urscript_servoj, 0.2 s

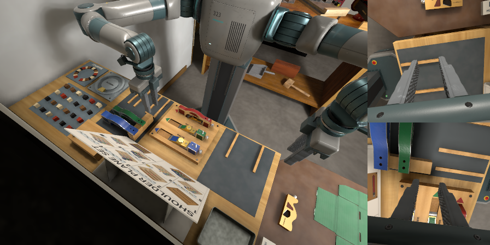R joints 88 35 -84 115 -89 95 -9, 532 -131 116, 0 0 -100, -100 1 0, 38. L joints 112 70 -104 118 -81 92 -44, 492 408 169, 0 0 -100, 100 -2 0, 40. Torso joints 721. Base. Camera 870 210 649, -51 -28 -81, -51 86 3
servoj([1.5373, 0.6081, -1.4593, 2.0097, -1.5552, 1.6617, -0.1607]) # right
rq_move(180) # right
servoj([1.9469, 1.2258, -1.8101, 2.0615, -1.4063, 1.6098, -0.7640]) # left
rq_move(176) # left
set_torso([0.721])
set_base([0.000, 0.000, 0.0000])

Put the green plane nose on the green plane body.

servoj([1.5225, 0.6975, -1.4585, 1.9238, -1.5811, 1.6579, -0.3373]) # right
servoj([1.9445, 1.2257, -1.8113, 2.0617, -1.4089, 1.6072, -0.7642]) # left
set_torso([0.722])
set_base([0.000, 0.000, -0.0003])
